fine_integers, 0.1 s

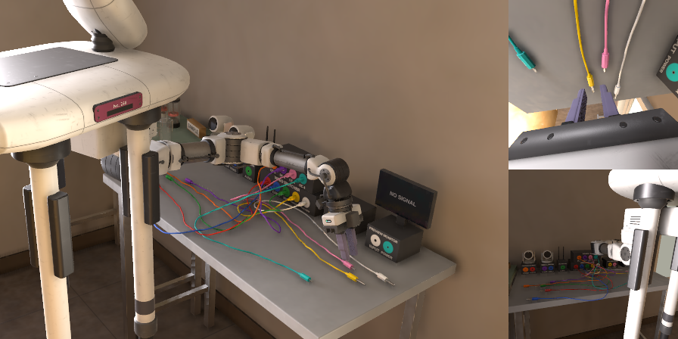R 500 -537 918, -10 -36 -93, 97 -26 0, 26. Base. Camera -817 -965 1729, 80 45 -40, 51 -86 6
50013,-53677,91802,22809,17507,-4409,2563,0,0,0

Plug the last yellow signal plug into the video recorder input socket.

49228,-54805,90299,23416,16687,-4557,2563,-10,2,0
